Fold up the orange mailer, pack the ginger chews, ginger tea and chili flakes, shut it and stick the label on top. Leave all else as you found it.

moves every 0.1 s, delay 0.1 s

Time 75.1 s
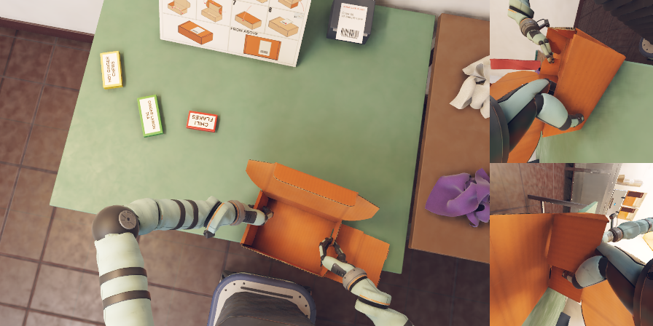C579 R559836255513561578401501516000t515537602i514546604m504546603e622788165 L507839278515590541405501532019t513476604i518444605m504444604e435743258

L497516500t503476490i499517494
L497517500
L497517501t504473489i500519494m500508498
hold
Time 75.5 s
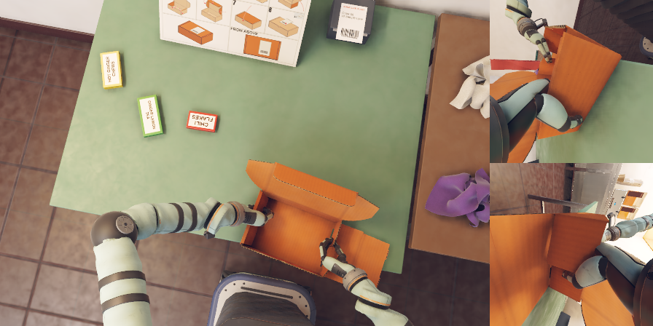C579 R560836255513561578401501516000t515537602i514546604m504546603e622788166 L507842277515590542405501532020t510476603i517443605m503443604e433747256

Lt506472489i500521493
Lt506472488m501509497
hold
hold
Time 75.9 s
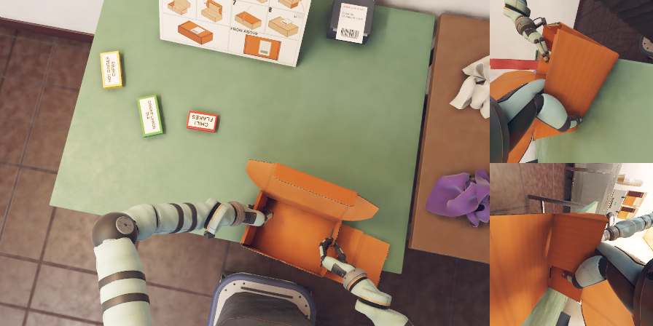C579 R560836255513561578401501516000t515537602i514546604m504546603e622788165 L507842277515590541405501532019t510475603i518443605m503444604e433748256

hold
hold
L499505500500501501500t506474490i499519494m500508498
L500500500500502501500t504483495i499513497m500505499
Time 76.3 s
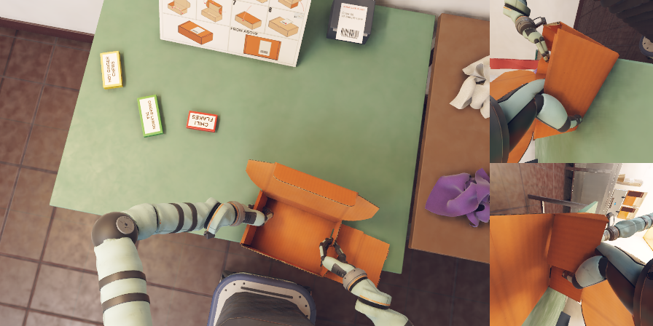C579 R560836255513561578401501516000t515537602i514546604m504546603e622788165 L507843277515590541405501532019t510475603i518443605m504444604e433748256

L501500500t501494499i500504499m500501500
Lt499501500i500497500m500498500
L500500499t499502500i500497500m500497500
Lt499502499i500497500m500496500
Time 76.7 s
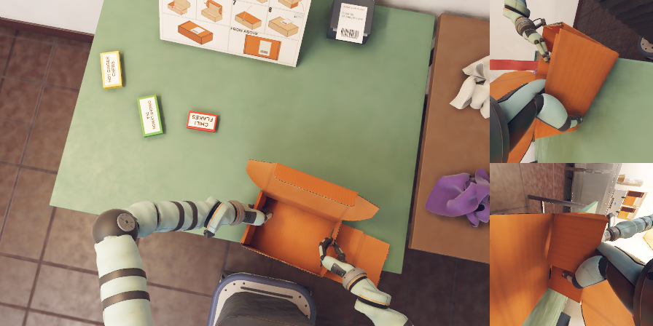C579 R559837255513561578401501516000t515537602i514546604m504546603e622788165 L507842278515590541406500533019t511476603i518444605m504445604e434747257

Li500498500
L501499499500500501500m500499500
L504496499501500504500i500501500m500501500
L505493500503501507500t503501502i500500501m500500502
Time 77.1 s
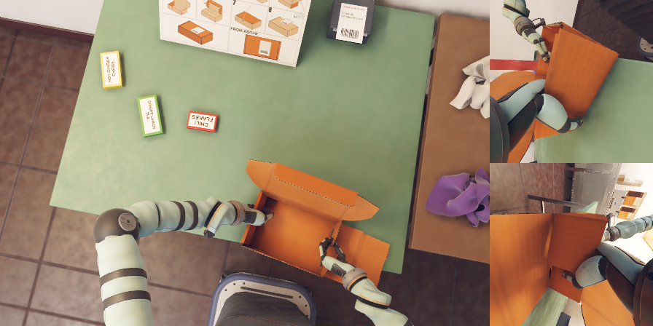C579 R559836255513561578401501516000t515537602i514546604m504546603e622788165 L507842278514590541406499533024t510477603i518441605m504441604e435746257

L502494502503500506500t503504502i500503501m500502502
L501496501i500503501m500503501
Rt503523487m500494497 L500497499499500499500i500501500m500505500
L499498499498500496500m500506499
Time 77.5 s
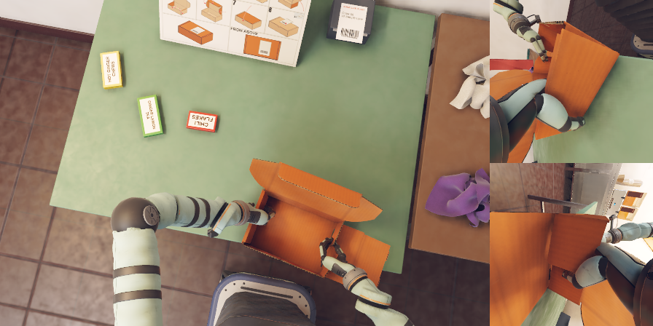C579 R560837255513561578401501515000t515537602i514546604m504546603e622788165 L508840278508590544406492533026t512481604i518442606m504443606e445737261

L500498499497500494500t500499500i500503500m500501500
L498497501497500493500t501486497i500511497m500504498
L496497501498500493500t502474492i499518494m500508497
L494497502499500494500t504468486i499522490m500511495e466536474
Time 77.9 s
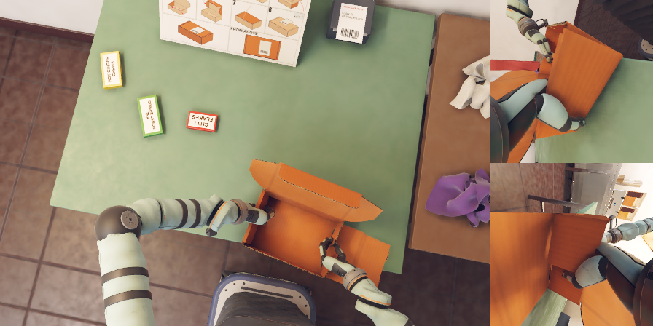C579 R560837255513561578401501515000t515537602i514546604m504546603e622788165 L508840278516590540406501534021t513479604i518445605m504445605e433746257

L495497502t503471487e478524481
Lt504472487i499521491m500511495e491511491
Lt503472487
L500497498500500498500t504471486
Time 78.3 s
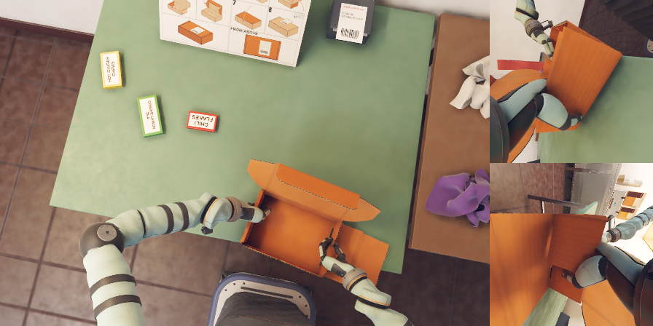C579 R559836255513561578401501515000t515537602i514546604m504546603e622788165 L507840279519590539406506533009t513473603i518452604m503451603e425755250

Lt504471486i500516493m501507498
Lt504470485m501507498
Li500516493m501508498
hold
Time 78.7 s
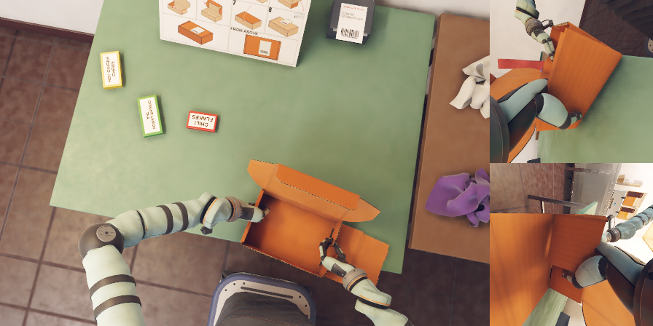C579 R559836255513561578401501515000t515537602i514546604m504546603e622788165 L506839279519590539406506533004t513471603i517455604m504453603e424755250

hold
L502499497500501500500
L505503496501501503500e517484514
L503505497503500506500
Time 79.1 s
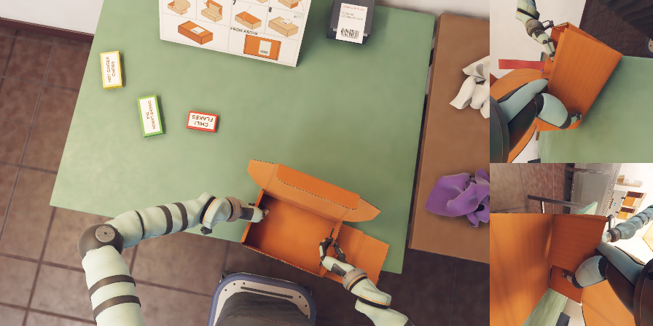C579 R559836255513561578401501515000t515537602i514546604m504546603e622788165 L507840279520590539406506533004t513471603i518455604m504454604e424755250

L499505500
L498506501
L497507500
L496510500500500501500
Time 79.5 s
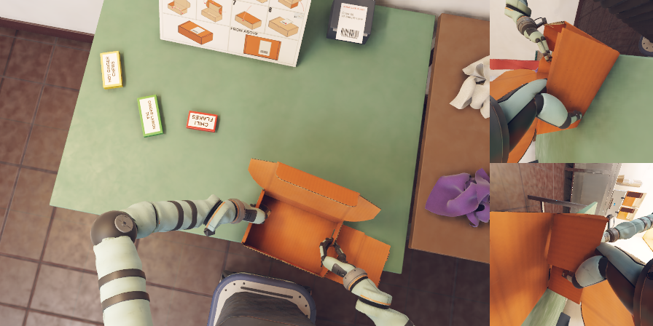C579 R560836255513561578401501515000t515537602i514546604m504546603e622788165 L507842279515590541406501533003t513471603i518455604m504454604e432748255

L497512501i499517490m500508495
L497512501
L496512500
hold
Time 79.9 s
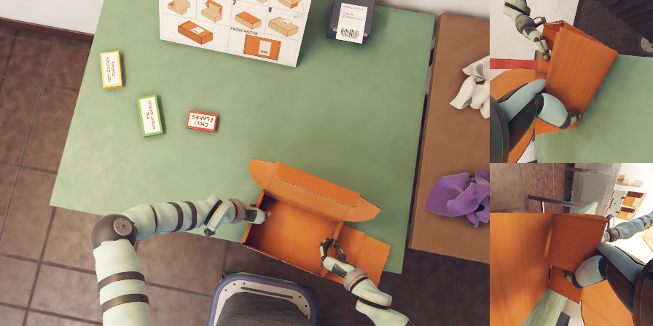C579 R560836255513561578401501515000t515537602i514546604m504546603e622788166 L507842279514590541406500533003t512470603i517455604m505454603e432750255

L497512501
hold
hold
L499506501t503479491i500514494m499506497
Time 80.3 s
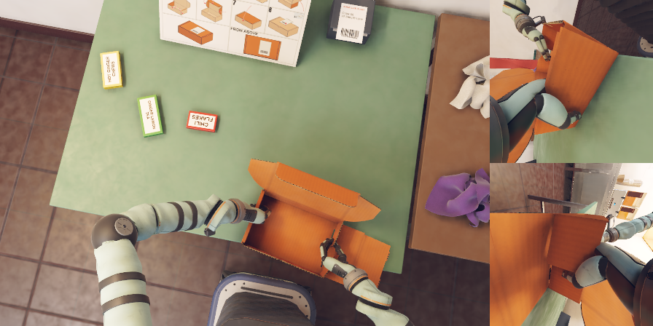C579 R560836255513561578401501516000t515537602i514546604m504546603e622788166 L507842279514590541405500533003t512469603i516454604m505453603e432749255

L501501502t501493497i500505498m500502499
L502498502t500501500i501500500m501500500
L501494501500501499500t500501500i501499500m501499500
L500487499494502502500t500501500i500498500m500499500
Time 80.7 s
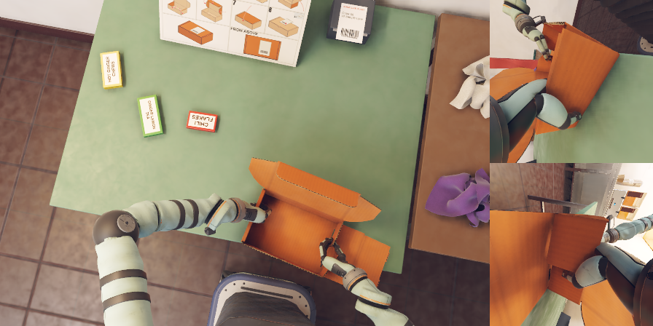C579 R559837255513562578401501515000t515537602i514546604m504546603e622788165 L507842279514590541406500533006t512471603i516453604m505452604e434747256

R501500499500500500500t502517491i503486494m500495498 L499479497487502505500t500502500i500498500m500498500
R500498500495500501500t501506497i501495498m500498499 L498468494484501506500t500505500i500495500m500495500
R499496502488500503500t499499500i498500500m500501500 L499461491484500506500i500495500m499495500e496477504
R500491502484500504500t498499500i496501500m500502500 L502462484489499504500t501509501i501489501m499490501
